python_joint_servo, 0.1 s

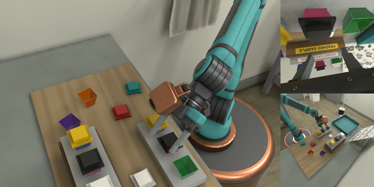R joints -36 -22 126 -32 30 40, 522 266 123, 75 23 -62, -29 96 0, 68. Camera 772 639 755, -30 -63 -71, -91 42 1
arm.servo_j([-0.633, -0.385, 2.195, -0.551, 0.519, 0.702])
arm.gripper.move(0.068)

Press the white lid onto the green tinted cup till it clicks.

arm.servo_j([-0.527, -0.364, 2.177, -0.072, 0.411, 0.086])
